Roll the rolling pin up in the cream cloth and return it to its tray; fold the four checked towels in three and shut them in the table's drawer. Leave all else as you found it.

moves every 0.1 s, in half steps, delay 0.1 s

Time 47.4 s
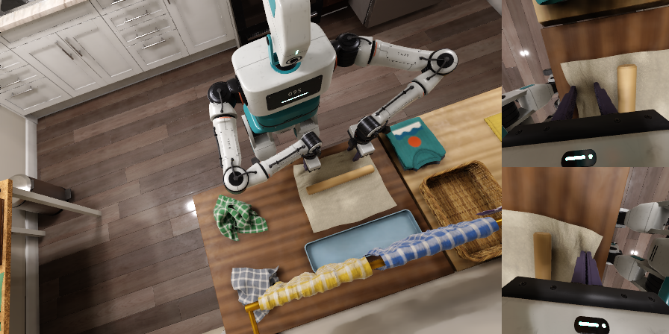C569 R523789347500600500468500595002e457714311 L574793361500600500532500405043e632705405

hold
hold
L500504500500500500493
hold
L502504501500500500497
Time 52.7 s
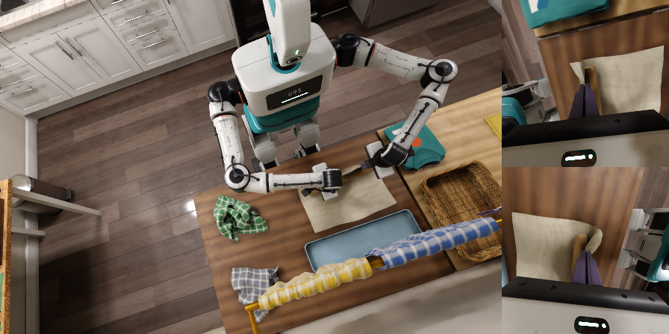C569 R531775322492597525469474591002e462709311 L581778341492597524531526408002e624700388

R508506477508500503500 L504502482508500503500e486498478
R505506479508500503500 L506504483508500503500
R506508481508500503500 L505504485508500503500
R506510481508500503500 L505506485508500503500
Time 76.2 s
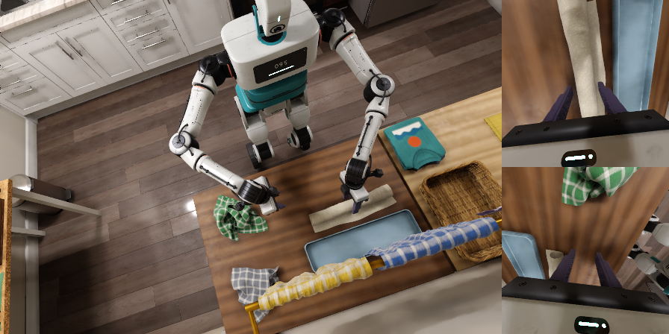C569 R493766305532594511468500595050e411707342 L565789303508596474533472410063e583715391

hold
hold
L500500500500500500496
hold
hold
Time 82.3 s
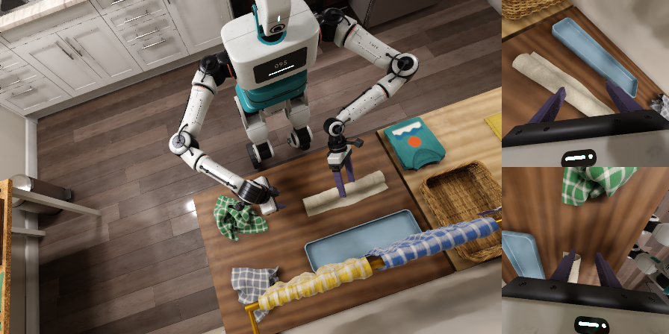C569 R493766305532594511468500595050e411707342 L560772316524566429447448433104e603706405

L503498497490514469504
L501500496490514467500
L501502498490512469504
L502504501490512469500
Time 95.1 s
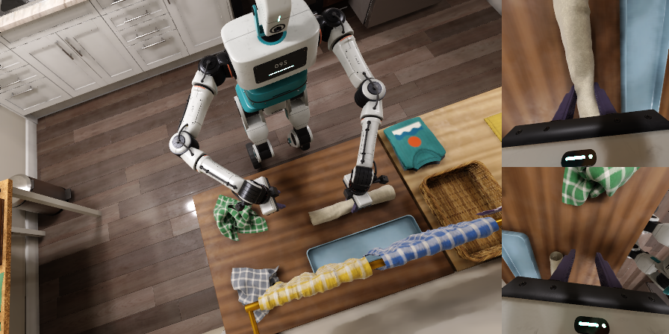C569 R493766305532594511468500595050e411707342 L565785302505598483531483407040e575712387

L496464492495500496500
L496468488492500497500
L493472485490500499500e509482499
L490476480488500498500
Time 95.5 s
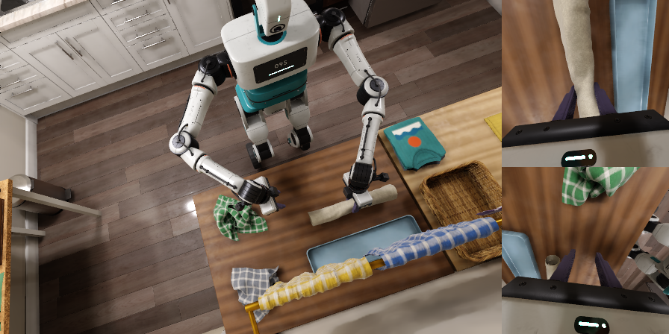C569 R493766305532594511468500595050e411707342 L564779300507597478531477408040e577709387

L491478478489500496500
L491480476491500497500
L493488485
hold
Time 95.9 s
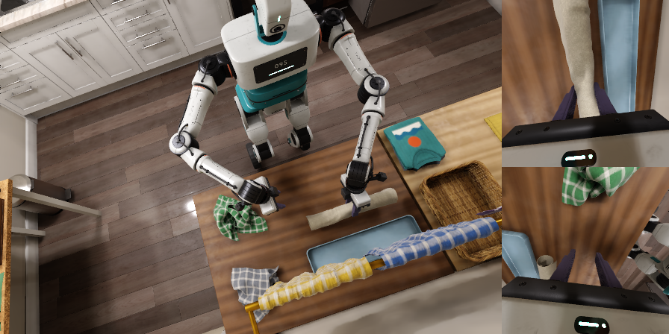C569 R493766305532594511468500595050e411707342 L562775295509596472530471409040e576707386

L500498500498500499500
hold
hold
hold
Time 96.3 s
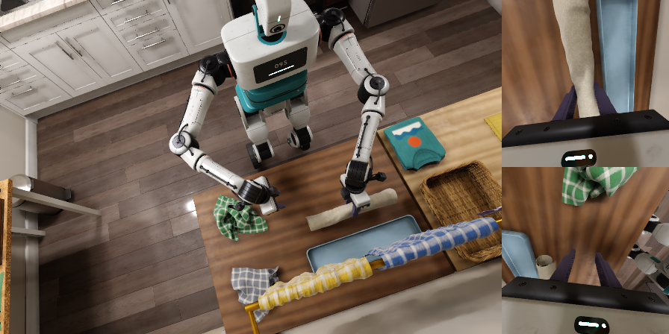C569 R493766305532594511468500595050e411707342 L562775295509595472530470409040e576707387

B501500500
B503500500
B504500500
B506500500
B507500500
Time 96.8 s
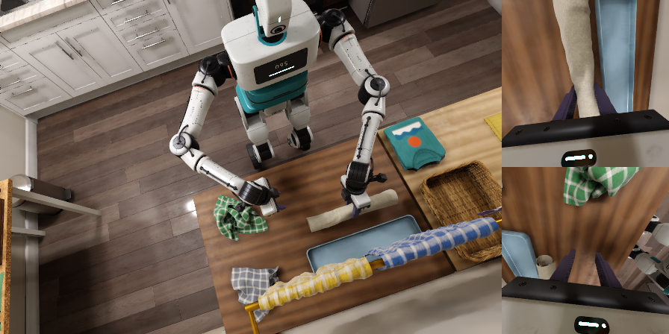C569 R493766303532594511468500595050e411707341 L563775294509595472530470409040e577707385

B508500500
B509500500
B510500500
B510500500
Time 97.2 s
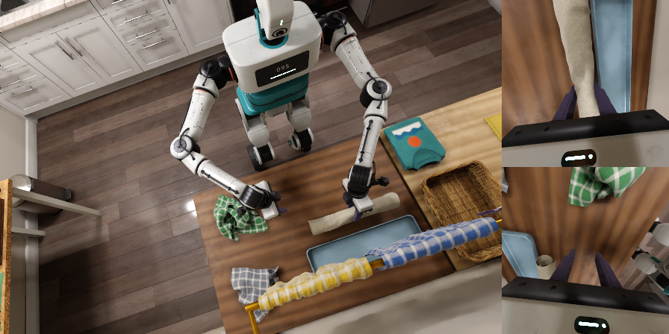C569 R495766300532594511468500595050e413707337 L564775290509595472530470409040e578707381

B510500500
B510500500
B509500500
B509500500
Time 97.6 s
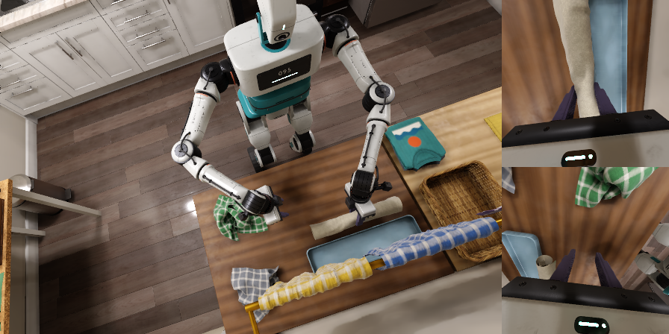C569 R496766296532594511468500595050e414707333 L565775286509596472530470409040e580707377

B508500500
B507500500
B505500500
B504500500
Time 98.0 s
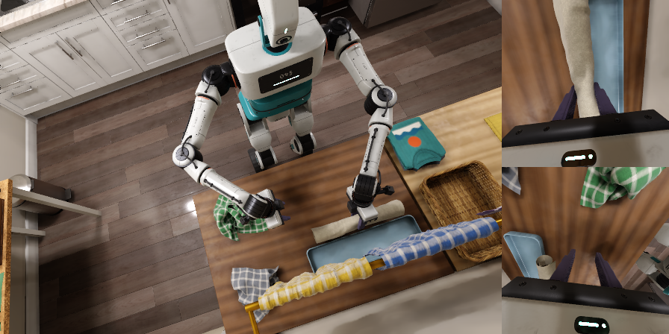C569 R497766293532594511468500595050e415707330 L567775283509596472530470409040e581707374

hold
hold
B501500500
B503500500
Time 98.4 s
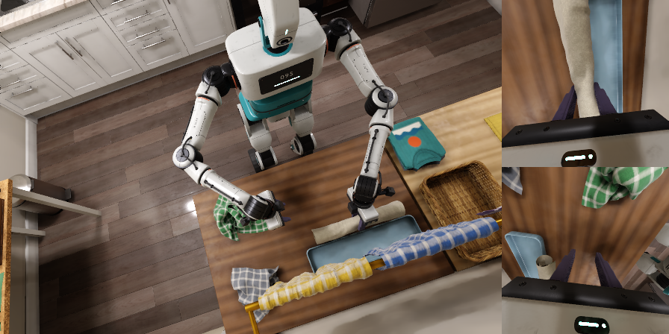C569 R497766292532594511468500595050e415707329 L567775283509595472530470409040e581707374

B504500500
B506500500
B507500500
B508500500
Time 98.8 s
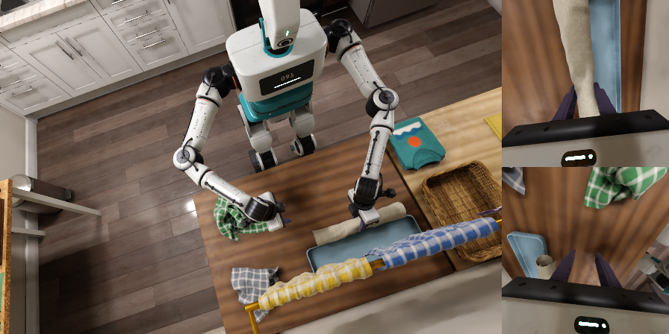C569 R498766290532594511468500595050e416707327 L568775280509595472530470409040e582707372

B509500500
B510500500
B510500500
B510500500
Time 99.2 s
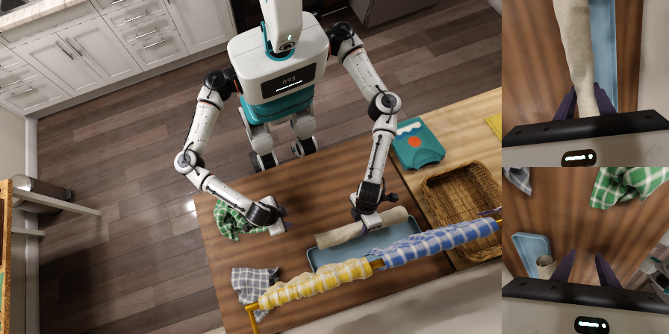C569 R500766286532594511468500595050e418707323 L569775276509596472530470409040e583707368

B510500500
B510500500
B509500500
B508500500
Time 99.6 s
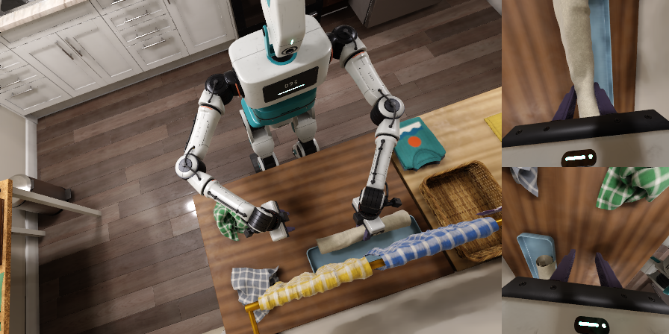C569 R501766282532594511468500595050e419707319 L571775272509596472530470409040e585707364

B507500500
B505500500
B504500500
hold
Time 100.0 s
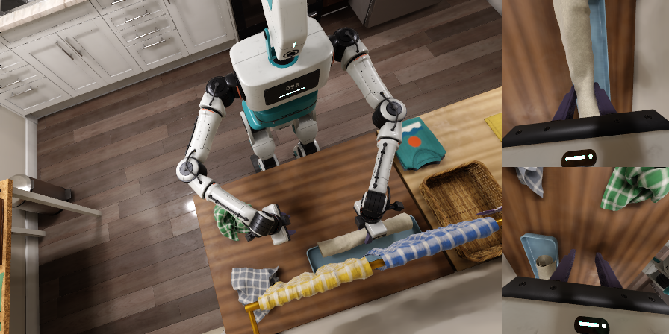C569 R502766280532594511468500595050e420707317 L571775270509596472530470409040e586707361

B501500500
B502500500
B504500500
B507500500
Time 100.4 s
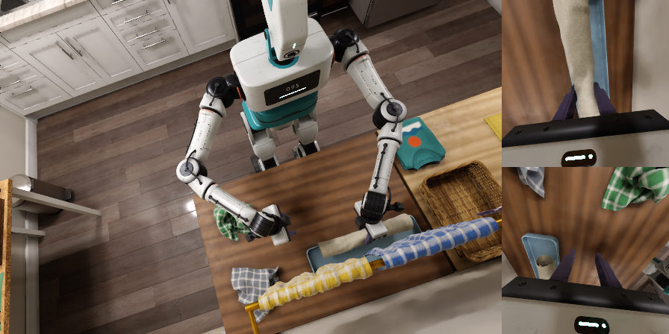C569 R502766279532594511468500595050e420707316 L572775269509595472530470409040e586707360

B508500500
B509500500
B509500500
B508500499
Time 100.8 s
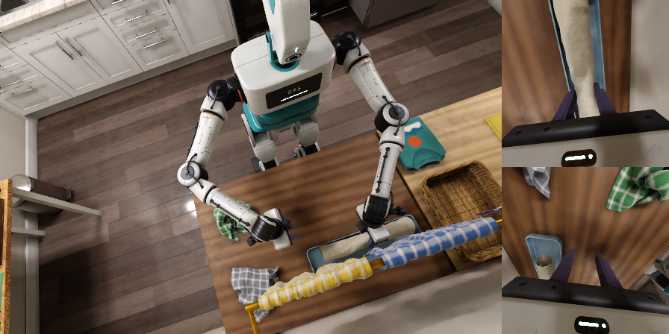C569 R504766275532594511468500595050e422707313 L573775266509595472530470409040e587707357

B506500499
hold
hold
hold
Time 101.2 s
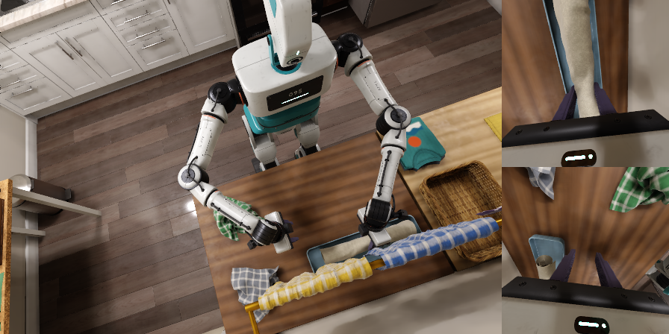C569 R504766274532594511468500595050e422707311 L573775264509596472530470409040e588707355

L499514497
L500532494
L500540494
L499534496501498498500
